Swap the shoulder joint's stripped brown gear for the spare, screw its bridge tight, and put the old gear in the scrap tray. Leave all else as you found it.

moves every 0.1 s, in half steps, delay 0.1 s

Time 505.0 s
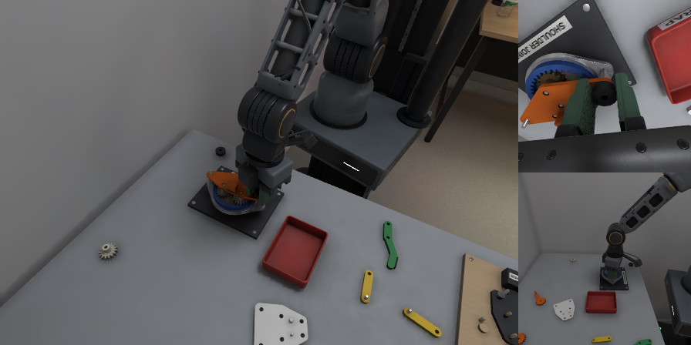C547 R505621351500600500568500427025e540514402

R500500500500500500515
R500500500500500500509
hold
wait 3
R500500500500508500500
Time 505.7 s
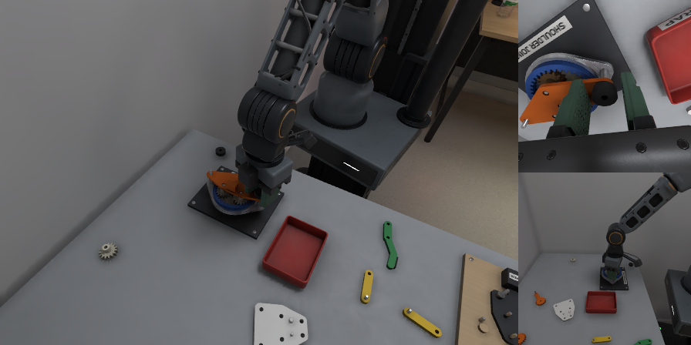C547 R505621351500600500568500427039e540514402

R500500500500546500500
R500498500500588500500
R500498500500610500500
R500500500500616500500
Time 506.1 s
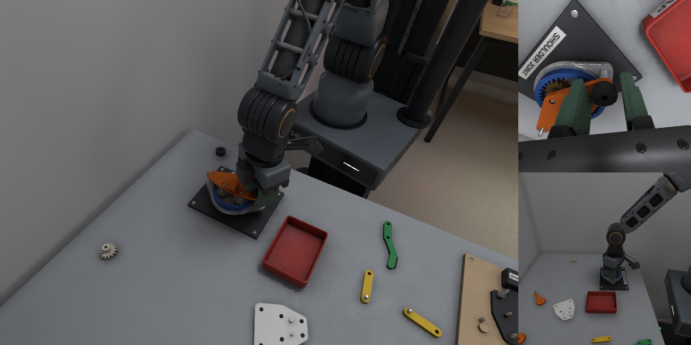C547 R505621351500600500533500405034e540514402

R500500500500616500500
R500500500500616500500
R500500500500616500500
R500500500500616500500
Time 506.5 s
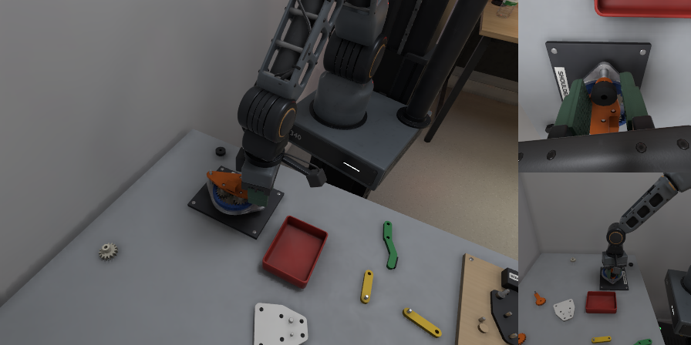C547 R505621351500600500452499412034e540514402

R500500500500616500500
R500500500500616500500
R500500500500616500500
R500500500500616500500
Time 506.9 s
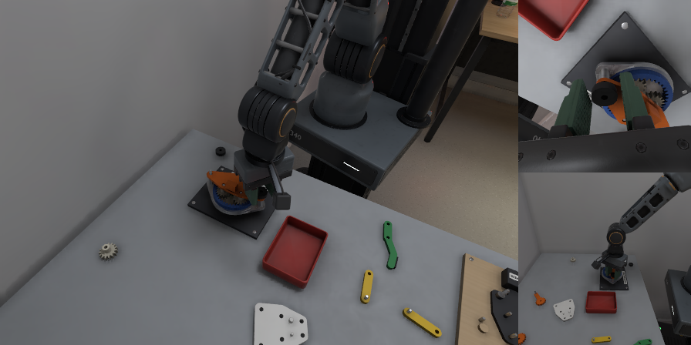C547 R505621351499600499403499477034e540514402

R500500500500616500500
R500500500500616498500
R500500500500616498500
R500500500500616500500
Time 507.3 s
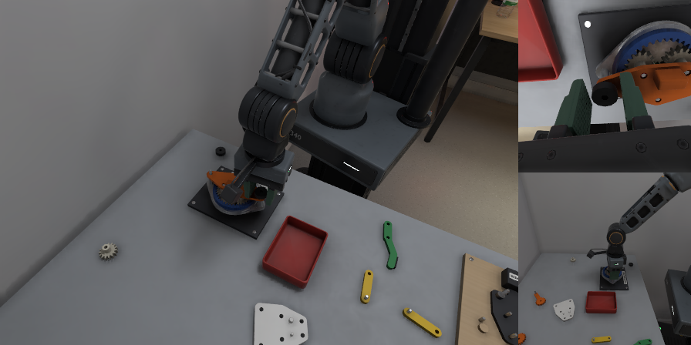C547 R505621351500600500417500556034e540514402

R500500500500616500500
R500500500500616500500
R500500500500616500500
R500500500500616500500
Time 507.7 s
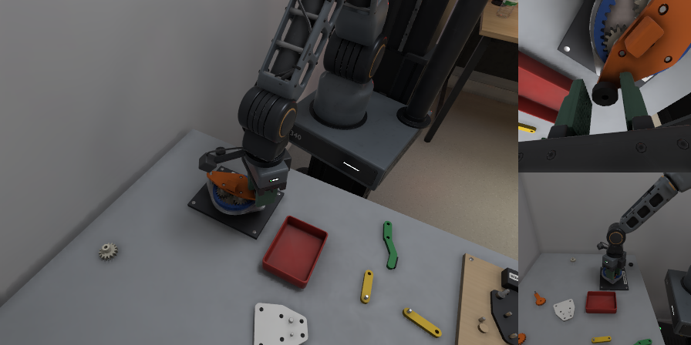C547 R505621351499600500486500599034e540514402

R500500500500616500500
R500500500500616500500
R500500500500616500500
R500500500500616500500
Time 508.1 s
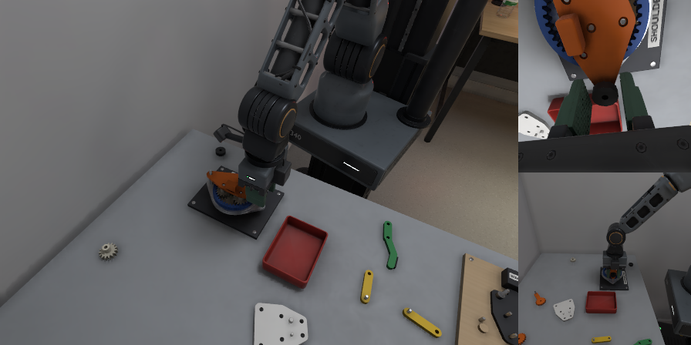C547 R505621351499600500556501583034e540514402

R500500500500616500500
R500500500500616500500
R500500500500616500500
R500500500500608500500
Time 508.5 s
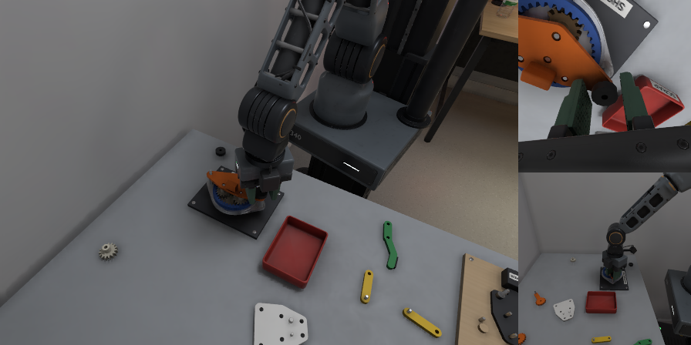C547 R505621351499600500600501504034e540514402

R500500500500568500500
R500500500500526500500
hold
R500500500500500500500
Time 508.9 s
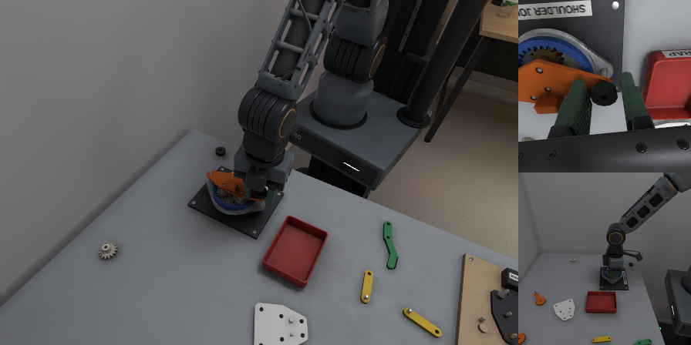C547 R505621351499600500593500464034e540514402

hold
R500500500500500500485
hold
R500500500500498500500
hold
R500500502500490500500
R500498500500452500500
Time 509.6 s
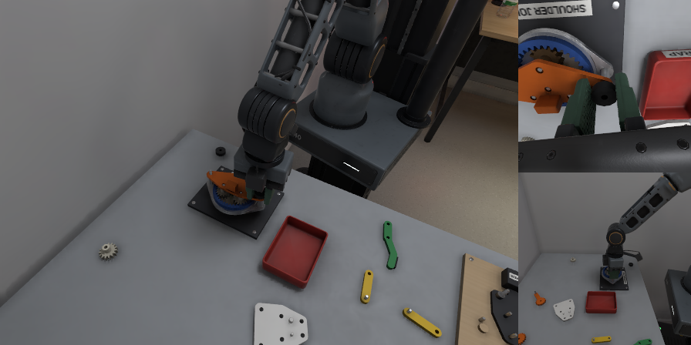C547 R505621351499600500594501467024e540514402

R500498500500410500500
R500498500500388500493
R500498500500386500504
R500498500500386500500
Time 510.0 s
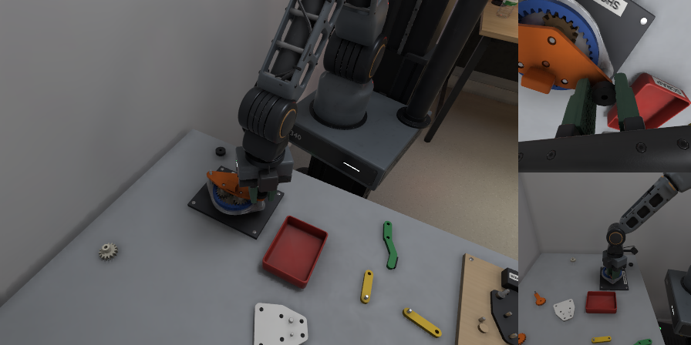C547 R505621351499600500596501527023e540514402

R500498500500384500500
R500498500500384500500
R500498500500384500500
R498498500500384500500
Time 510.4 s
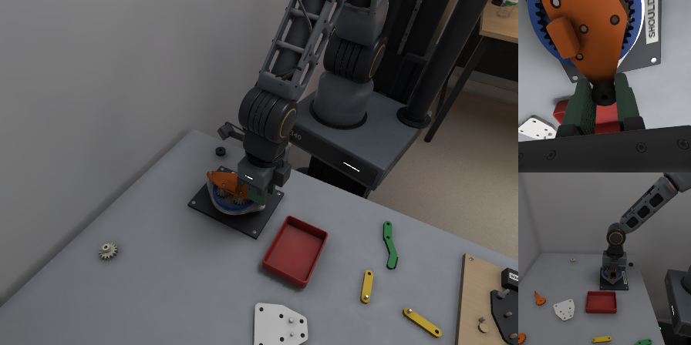C547 R505621351499600500536500593023e540514402

R498498500500384500500
R498498500500384500500
R498498500500384500500
R498498500500384500500
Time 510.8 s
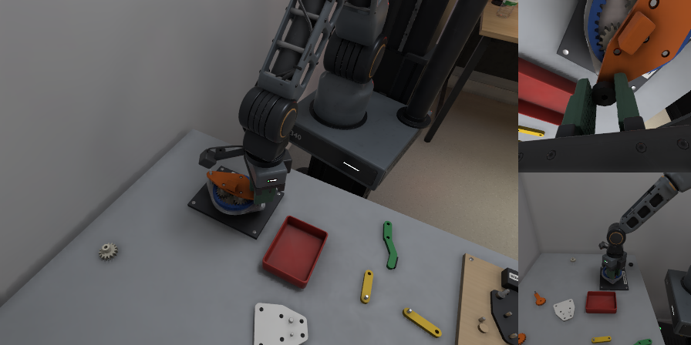C547 R505621351499600500455500589023e540514402

R498498500500384498500
R500498500500384498500
R500498498500384500500
R500498498500384500500
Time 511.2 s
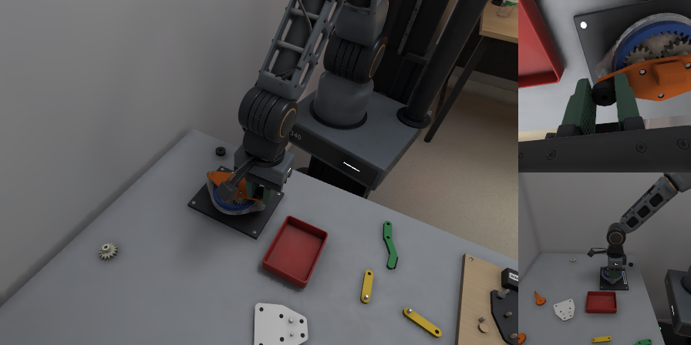C547 R505621351499600500404499527023e540514402

R500498498500384500500
R500498498500384500500
R500498498500384500500
R500498498500384498500
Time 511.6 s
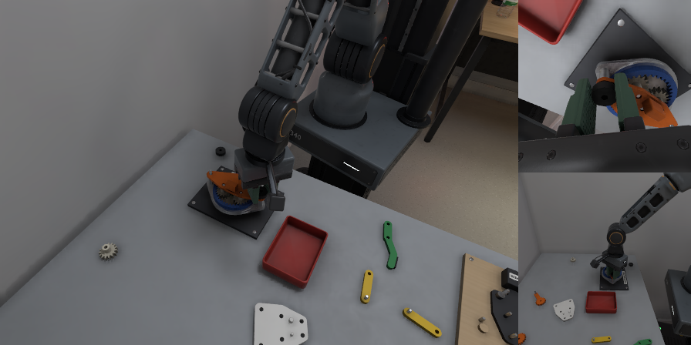C547 R505621351499600500415499447023e540514402

R500498500500386498500
R500498500500384500500
R500498500500384500500
R500498500500384500500
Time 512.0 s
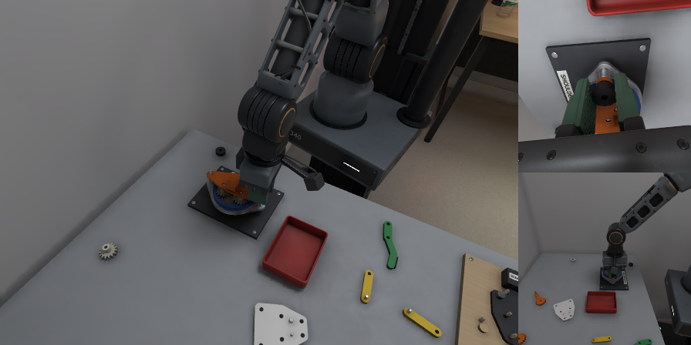C547 R505621351499600500482500402023e540514402

R500498500500384500500
R500498500500384500500
R500498500500392500500
R500498500500430500500
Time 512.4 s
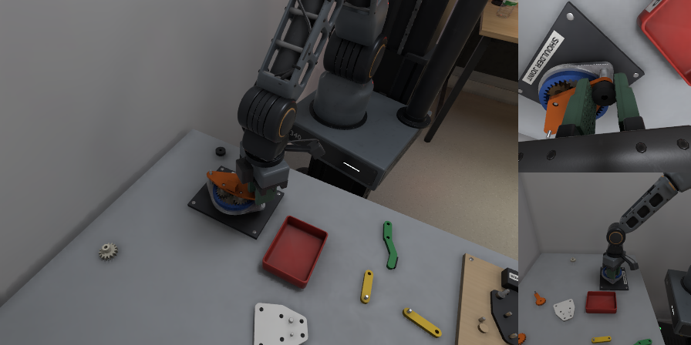C547 R505621351499600500551500414023e540514402

hold
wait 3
R500498500500500500515
R500498500500500500511
hold
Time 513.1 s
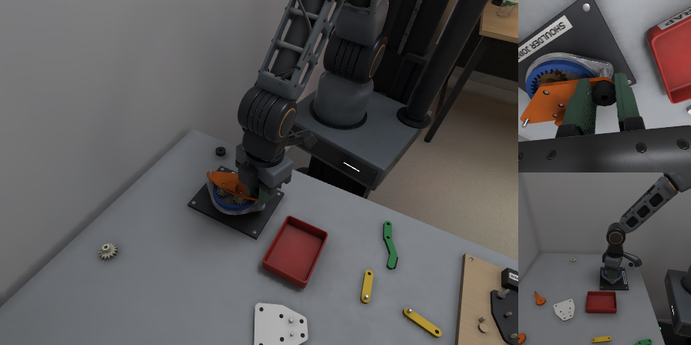C547 R505621351499600500568500427023e540514402

hold
hold
hold
R500500500500508500500
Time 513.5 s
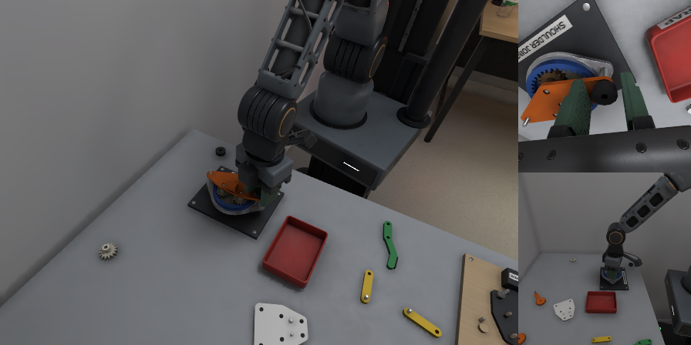C547 R505620351499600500568500426034e540514402

R500500500500546500500
R500500500500588500500
R500500500500610500500
R500500500500616500500
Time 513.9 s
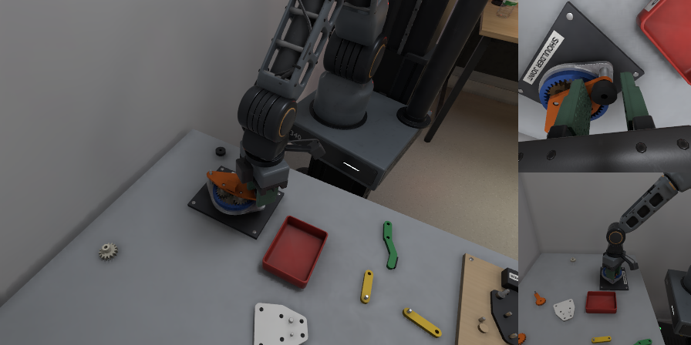C547 R505620351499600500522500403034e540514402

R500500500500616500500
R500500500500616500500
R500500500500616500500
R500500500500616500500
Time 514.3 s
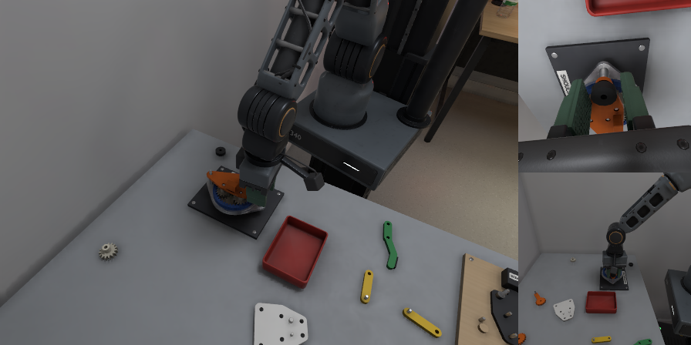C547 R505620351499600500452499412034e540514402

R500500500500616500500
R500500500500616500500
R500500500500616500500
R500500500500616500500
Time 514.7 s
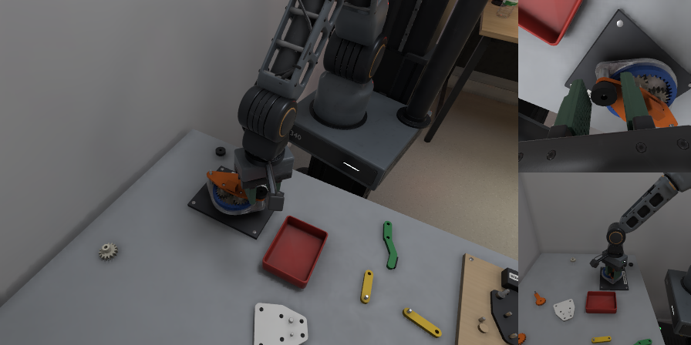C547 R505621351499600500403499477034e540514402

R500500500500616500500
R500500500500616500500
R500500500500614498500
R500500500500614498500
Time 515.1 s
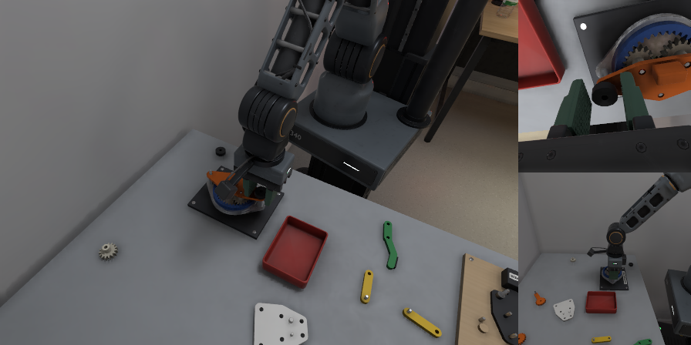C547 R505621351499600500424500565034e540514402

R500500502500616500500
R500500502500616500500
R500500500500616500500
R500500500500616500500
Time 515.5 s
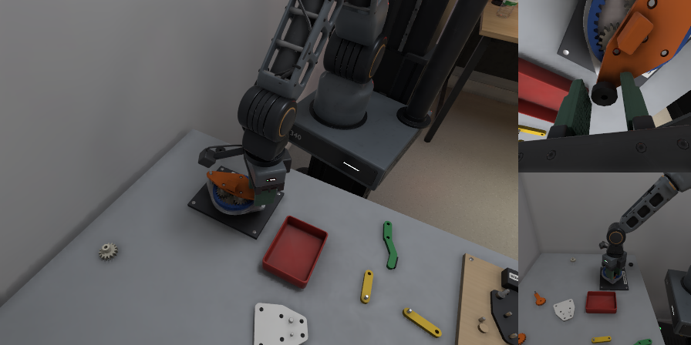C547 R505621351500600500496500600034e540514402

R500500500500616500500
R500498500500616500500
R500500500500616500500
R500500500500616500500
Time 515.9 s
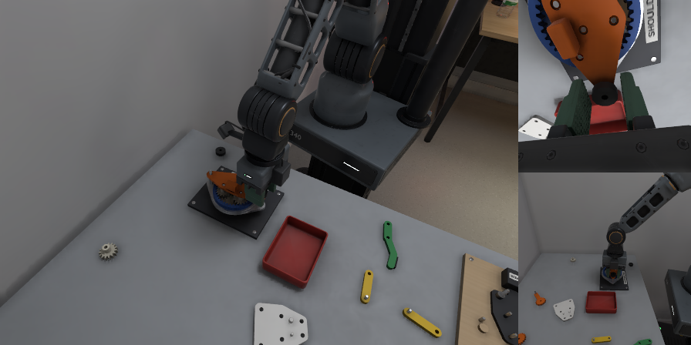C547 R505620351499600500571501570034e540514402

R500500500500616500500
R500500500500616500500
R500500500500616500500
R500500500500608500500
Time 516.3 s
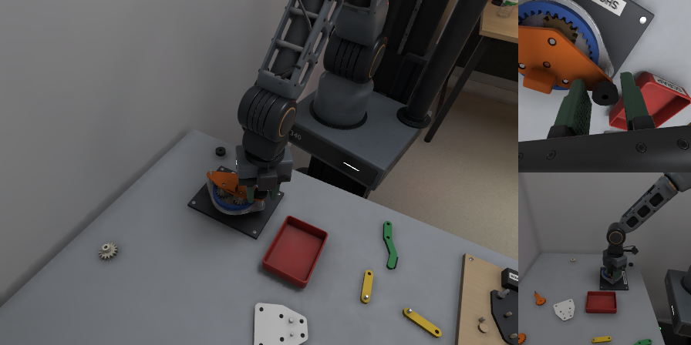C547 R505621351499600500600501494034e540514402

R500500500500570500500
hold
R500500500500504500500
hold
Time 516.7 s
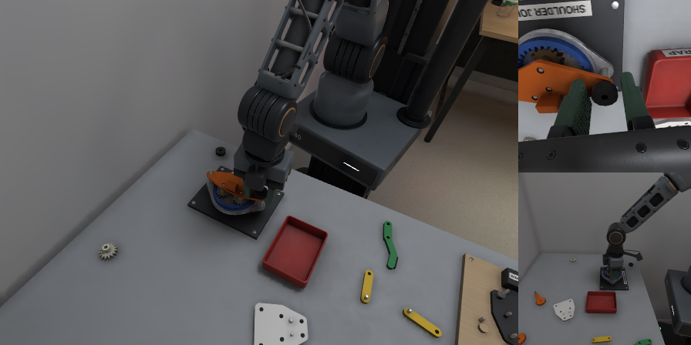C547 R505621351499600500593500464034e540514402

R500500500500500500485
R500500500500498500500
hold
R500500500500498500500
R500500500500490500500
R500500500500452500500
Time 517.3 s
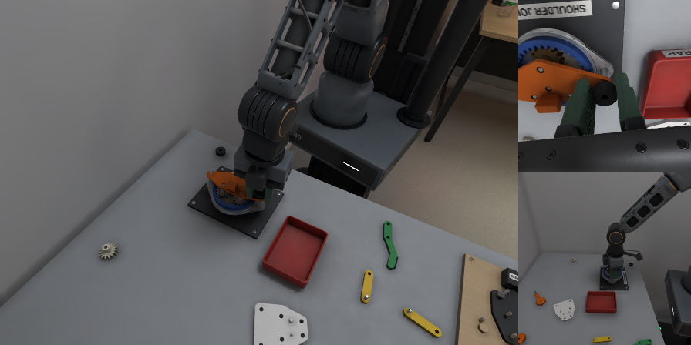C547 R505621351499600500594500465025e540514402

R500498500500410500500
R500498500500388500500
R500498500500384500490
R500498500500386500500
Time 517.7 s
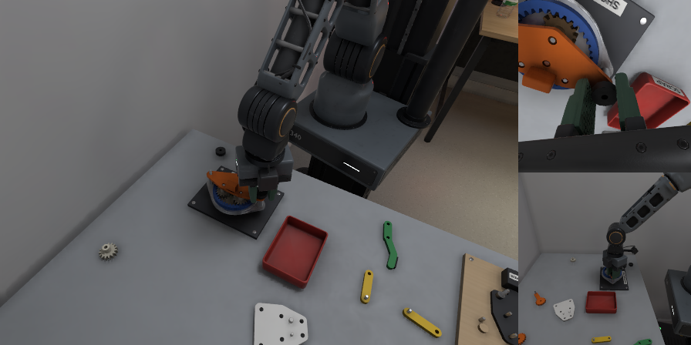C547 R505621351500600500593501537025e540514402

R500498500500384500500
R500498500500384500500
R500498500500384500500
R500498500500384500500
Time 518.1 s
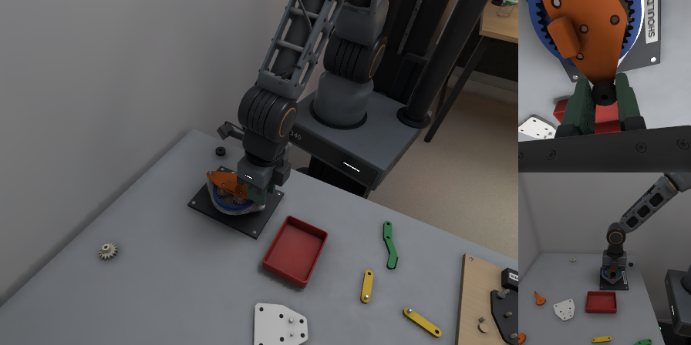C547 R505621351500600500536500593025e540514402

R500498500500384500500
R500498500500384500500
R500498500500386500500
R500498500500384500500
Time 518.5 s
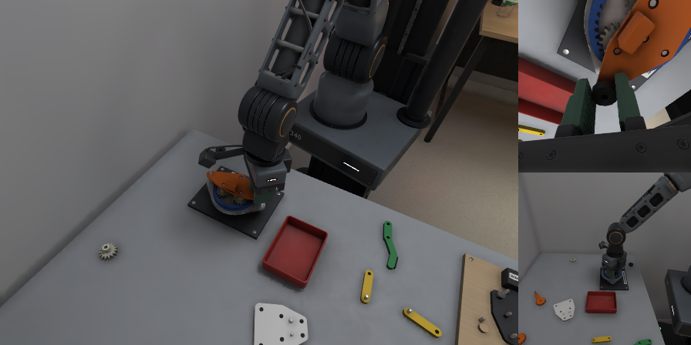C547 R505620351499600500455500589025e541514402

R500498500500384500500
R500498500500384500500
R500498500500384500500
R500498500500384500500
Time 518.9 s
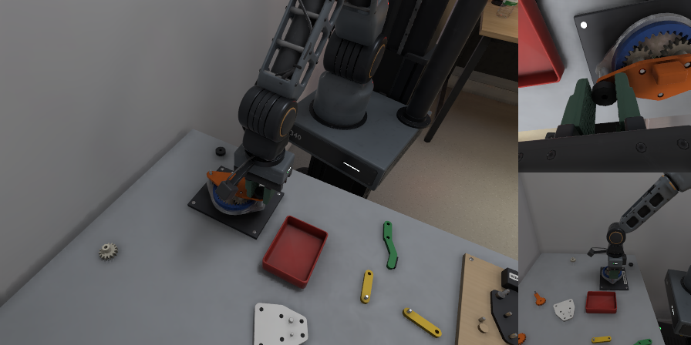C547 R505620351499600500407499537025e541514402

R500498500500384500500
R500498500500384500500
R500498500500384500500
R500498500500384500500
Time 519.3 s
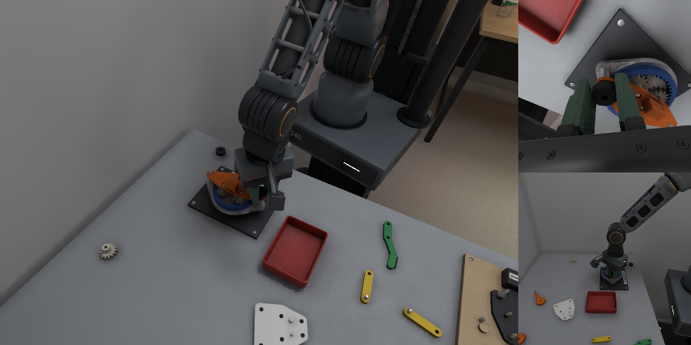C547 R505620351499600500415499447025e541514402

R500498500500386500500
R500498500500384500500
R500498500500384500500
R500498500500384500500
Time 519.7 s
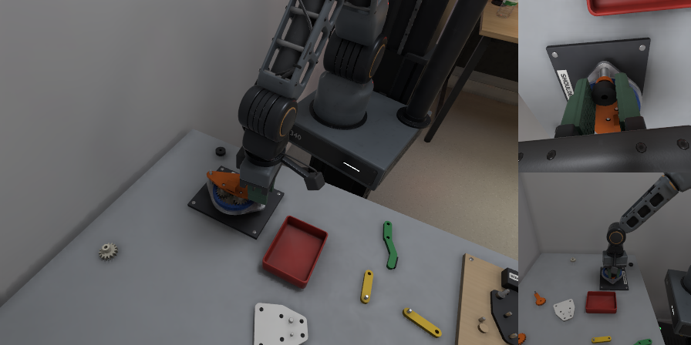C547 R505620351499600500482500402025e541514402

R500498500500386500500
R500498500500386500500
R500498500500392500500
R500498500500430500500
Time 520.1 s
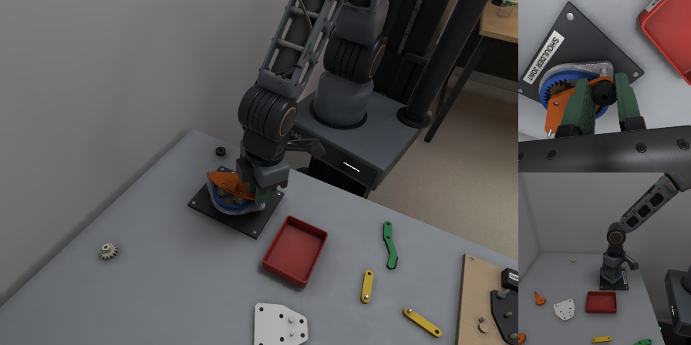C547 R505620351499600500558500419025e541514402

R500498500500472500500
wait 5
R500496500
hold
hold
R500496500500500500515
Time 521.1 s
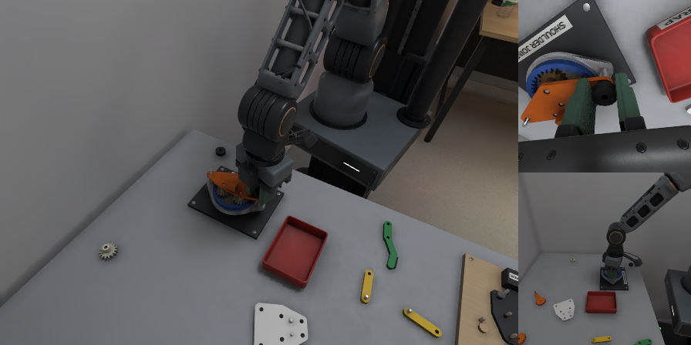C547 R505620351499600500568500427025e541514402

R500496500500500500509
hold
hold
R500500500500526500500
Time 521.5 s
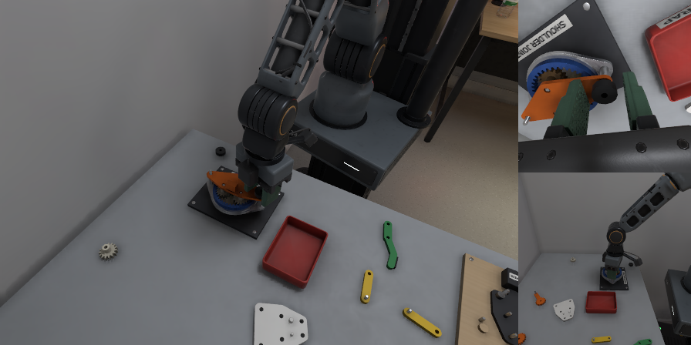C547 R505620351499600500568500427034e541514402

R500500500500570500500
R500500500500602500500
R500502500500614500500
R500500500500616500500
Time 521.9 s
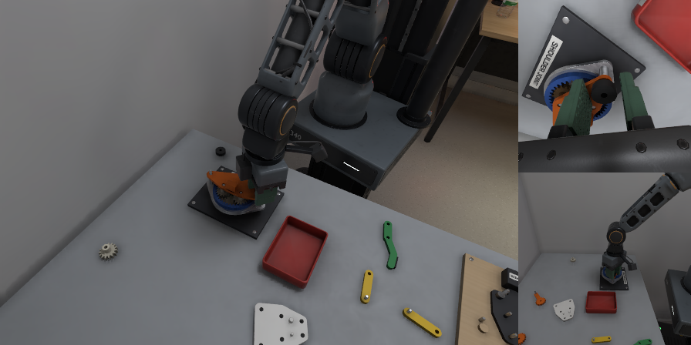C547 R505620351499600499512500401034e541514402

R500500500500616500500
R500500500500616500500
R500500500500616498500
R500500500500616498500
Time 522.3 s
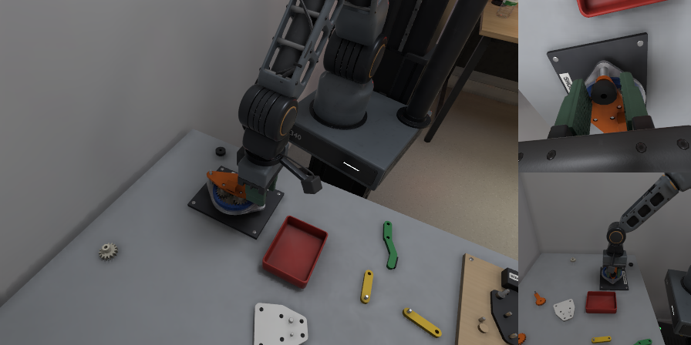C547 R505620351499600500434499424034e541514402

R500500502500616500500
R500500500500616500500
R500500500500616500500
R500500500500616500500
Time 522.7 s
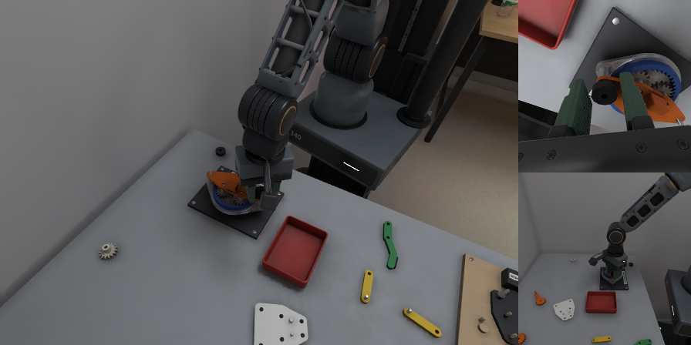C547 R505620351499600499400499498034e541514402

R500500500500616500500
R500500500500616500500
R500500500500616498500
R500500500500616498500
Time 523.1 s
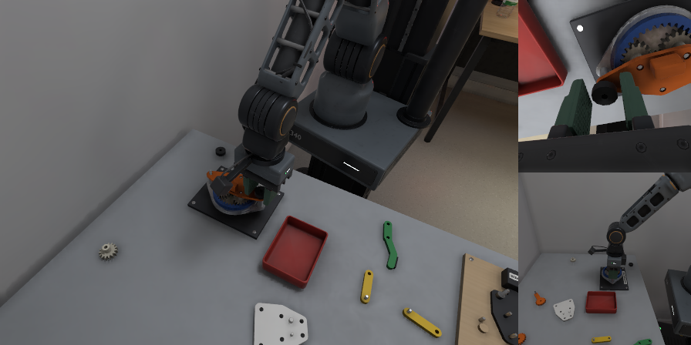C547 R505620351499600500424500565034e541514402

R500500500500616500500
R500500500500616500500
R500498500500616500500
R500498500500616500500
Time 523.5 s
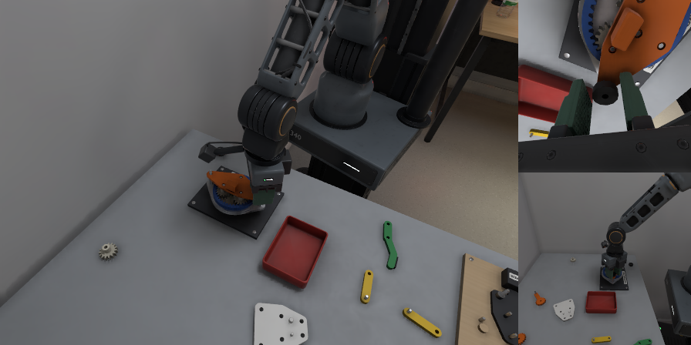C547 R505620351500600500507500600034e541514402

R500500500500616500500
R500500500500616500500
R500500500500616500500
R500500500500616500500
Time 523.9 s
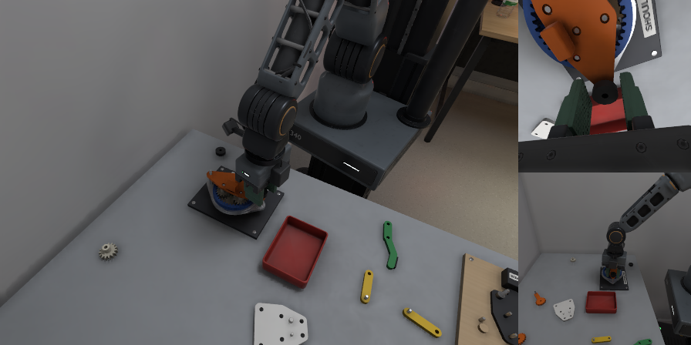C547 R505620351499600500572501570034e541514402

R500500500500616500500
R500500500500616500500
R500500500500616500500
R500500500500590500500
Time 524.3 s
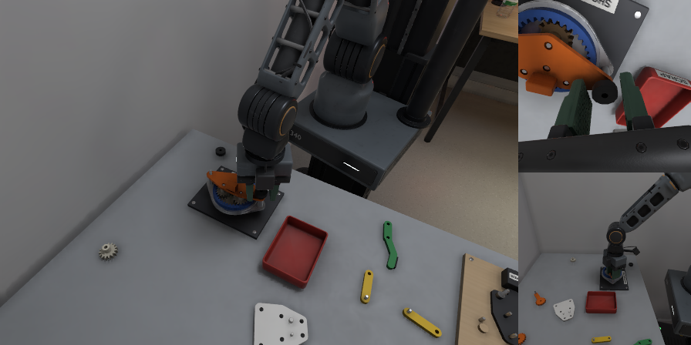C547 R505620351499600500599501483034e541514402

R500500500500546500500
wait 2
R500500500500500500500
hold
R500500500500500500486
R500502500500498500500
hold
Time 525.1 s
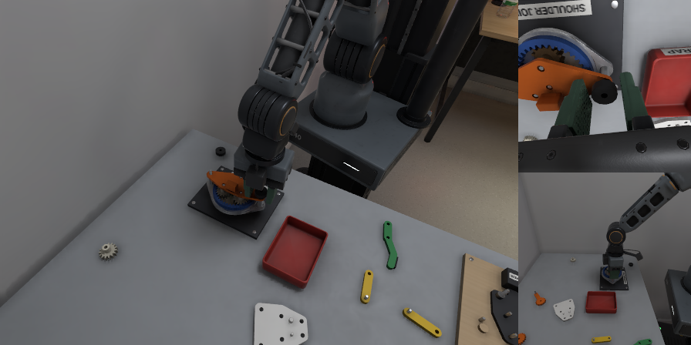C547 R505620351499600500593501463034e541514402

R500502502500498500500
R500500502500472500500
R500500500500430500491
R500500500500398500500
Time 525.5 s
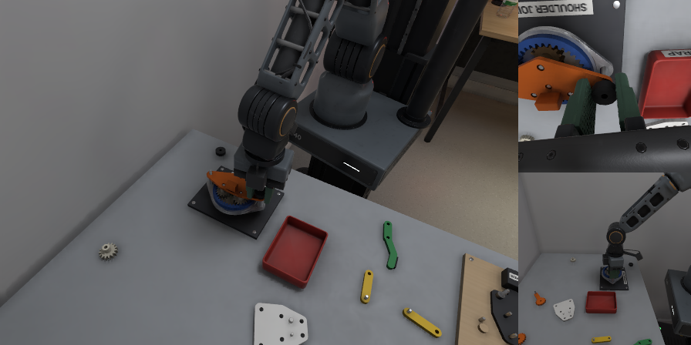C547 R505620351499600500596501471024e541514402

R500500502500386500500
R498500502500384500500
R498500502500384500500
R498500500500384500500
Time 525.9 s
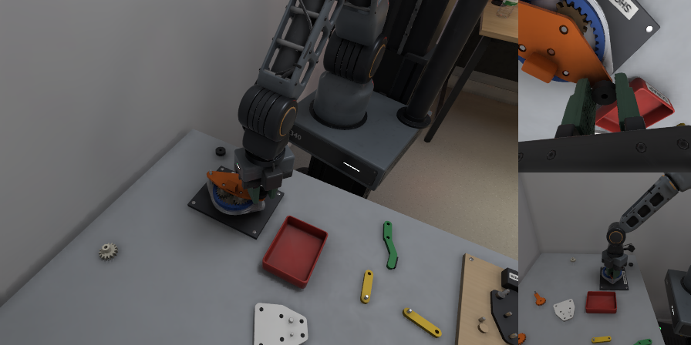C547 R505620351500600500584501555024e541514402

R498500500500384500500
R498500500500384500500
R498500500500384500500
R498500500500384500500
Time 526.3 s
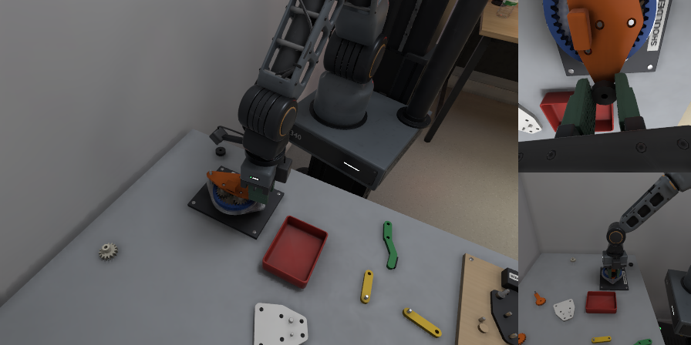C547 R506620351500600500526500596024e541514402

R498500500500384500500
R498500500500384500500
R498500500500384500500
R498500498500384500500
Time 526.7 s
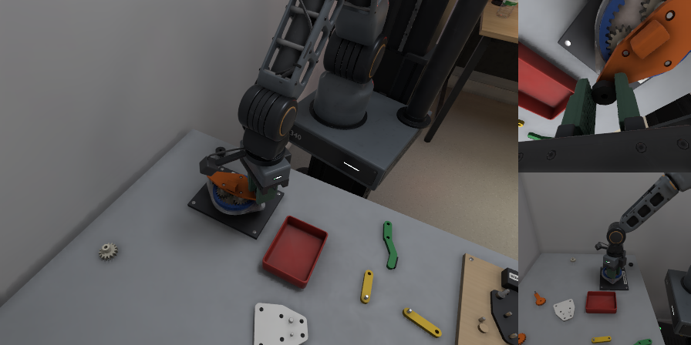C547 R505620351500600500438500578024e541514402

R498500498500384500500
R498500498500384500500
R498500498500386500500
R498500498498386500500
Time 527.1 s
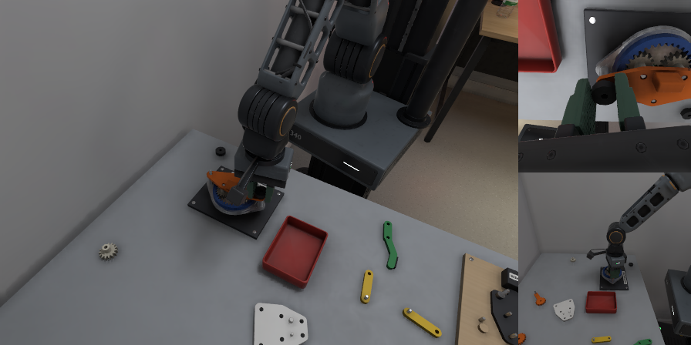C547 R505620352499600500401499517024e541514402

R498500498498384500500
R498500498500384500500
R500500498500384500500
R500500498500384500500
